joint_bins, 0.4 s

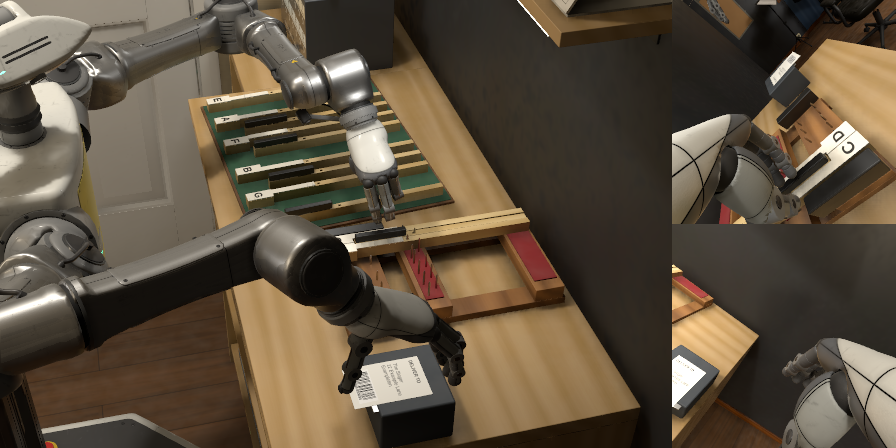R joints 48 128 -36 123 110 -54 25, 471 -513 286, 0 0 -100, 100 0 0, 104, tips 9 -10 133, 25 112 135, 7 113 135, -11 113 131. L joints 75 51 -63 119 83 -55 -8, 595 10 106, 21 -3 -98, -4 100 -4, 17, tips 16 -34 135, 26 -67 136, 7 -67 136, -11 -43 70. Torso joints 594. Base. Camera 228 -1284 1152, 17 76 -63, 97 -23 -1

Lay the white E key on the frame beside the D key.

128 128 127 127 128 128 127 255 128 128 128 128 128 128 128 128 128 128 128 128 114 169 142 143 163 122 104 43 128 128 128 128 128 128 128 128 128 128 128 128 128 128 128 128
